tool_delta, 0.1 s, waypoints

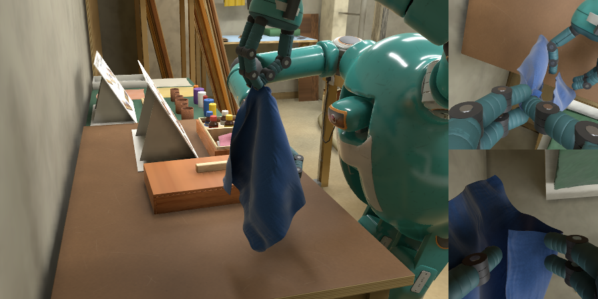R 92 323 713, 8 33 -94, 100 1 9, 38, tips 0 -28 145, 12 27 147, -12 27 147. L 53 134 698, -27 96 -7, 85 27 44, 0, tips 0 7 145, 12 -1 147, -12 -2 145. Base. Camera 502, 0 34 94, 100 0 0

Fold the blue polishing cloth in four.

R500501500500500500500t500500500i500500500m500500500 L500500500t500475485i500520489m500516491 B500501500
